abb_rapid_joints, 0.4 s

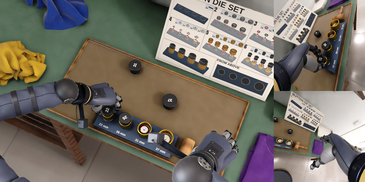R joints 128 19 -80 103 -87 100 -96, 433 5 396, 0 0 -100, 100 0 0, 96, tips 15 -12 123, 21 106 124, 4 106 125, -13 107 122, -28 104 102. L joints 47 91 -55 120 86 -46 -1, 446 356 82, 0 0 -100, -87 50 0, 29, tips 15 -24 124, 24 -68 125, 6 -68 125, -10 -42 56, -22 -42 51. Torso joints 620. Camera 147 -38 1321, 31 27 -91, 65 -76 0
T_ROB_R: MoveAbsJ [127.7,18.7,-80.0,102.6,-87.1,99.8,-95.8], vmax, fine, tool0;
T_ROB_R: g_MoveTo 96.0;
T_ROB_R: Set_thumb [14.9,-12.0,123.1];
T_ROB_R: Set_index [21.1,105.6,124.2];
T_ROB_R: Set_middle [3.9,106.3,125.3];
T_ROB_R: Set_ring [-12.6,106.7,121.6];
T_ROB_R: Set_little [-28.2,104.3,102.2];
T_ROB_L: MoveAbsJ [46.6,90.6,-55.0,119.9,86.5,-45.7,-0.5], vmax, fine, tool0;
T_ROB_L: g_MoveTo 28.9;
T_ROB_L: Set_thumb [14.6,-24.2,124.2];
T_ROB_L: Set_index [23.6,-68.4,125.2];
T_ROB_L: Set_middle [5.7,-67.7,125.1];
T_ROB_L: Set_ring [-10.0,-42.0,56.2];
T_ROB_L: Set_little [-21.8,-41.7,51.0];
Set_torso [620.2];

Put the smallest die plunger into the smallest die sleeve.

T_ROB_L: MoveAbsJ [47.3,90.3,-54.2,119.4,87.4,-47.1,-1.0], vmax, fine, tool0;
T_ROB_L: g_MoveTo 35.3;
T_ROB_L: Set_thumb [14.6,-20.6,124.4];
T_ROB_L: Set_index [23.6,-72.5,125.4];
T_ROB_L: Set_middle [5.7,-71.8,125.4];
T_ROB_L: Set_ring [-10.0,-41.4,56.2];
T_ROB_L: Set_little [-21.3,-41.2,51.3];
